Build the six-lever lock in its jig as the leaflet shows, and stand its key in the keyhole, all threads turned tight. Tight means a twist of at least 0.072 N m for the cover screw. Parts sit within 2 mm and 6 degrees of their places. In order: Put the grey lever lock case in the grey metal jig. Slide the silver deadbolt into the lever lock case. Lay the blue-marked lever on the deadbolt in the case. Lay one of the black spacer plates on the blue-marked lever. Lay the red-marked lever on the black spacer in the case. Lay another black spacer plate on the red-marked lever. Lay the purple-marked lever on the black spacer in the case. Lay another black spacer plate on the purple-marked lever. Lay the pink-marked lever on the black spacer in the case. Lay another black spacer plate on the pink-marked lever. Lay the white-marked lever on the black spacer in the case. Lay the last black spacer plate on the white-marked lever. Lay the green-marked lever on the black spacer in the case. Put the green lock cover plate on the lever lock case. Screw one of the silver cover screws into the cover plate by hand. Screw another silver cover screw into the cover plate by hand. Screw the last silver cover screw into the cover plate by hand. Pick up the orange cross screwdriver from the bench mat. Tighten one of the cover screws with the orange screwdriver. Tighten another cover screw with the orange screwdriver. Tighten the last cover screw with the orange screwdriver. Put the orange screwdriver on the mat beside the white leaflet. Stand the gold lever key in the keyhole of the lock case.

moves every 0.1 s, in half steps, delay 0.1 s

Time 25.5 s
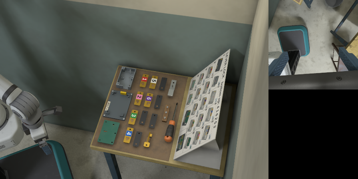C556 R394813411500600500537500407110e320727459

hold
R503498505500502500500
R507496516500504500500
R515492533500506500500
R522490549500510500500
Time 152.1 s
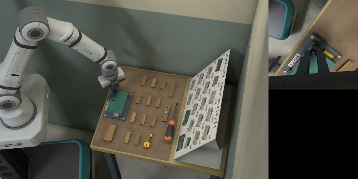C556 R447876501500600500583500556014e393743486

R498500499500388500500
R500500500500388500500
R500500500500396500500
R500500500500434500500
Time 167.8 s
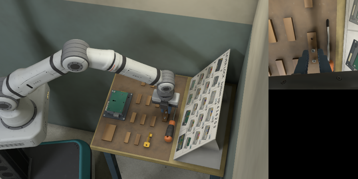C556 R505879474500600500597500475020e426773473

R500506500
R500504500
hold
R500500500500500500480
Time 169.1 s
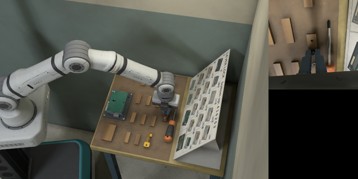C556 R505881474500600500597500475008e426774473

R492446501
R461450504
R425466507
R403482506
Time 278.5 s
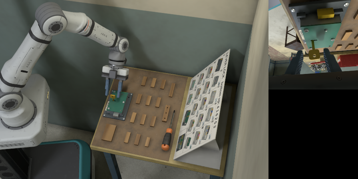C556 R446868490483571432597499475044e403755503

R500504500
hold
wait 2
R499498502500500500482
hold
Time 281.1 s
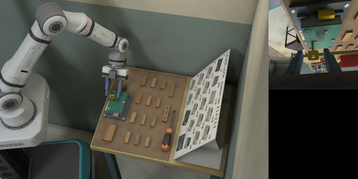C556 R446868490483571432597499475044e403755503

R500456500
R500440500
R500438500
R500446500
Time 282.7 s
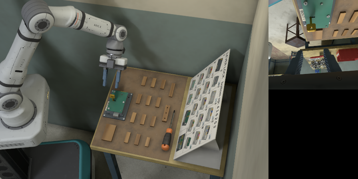C556 R446850490483571432597499475044e394746498

done
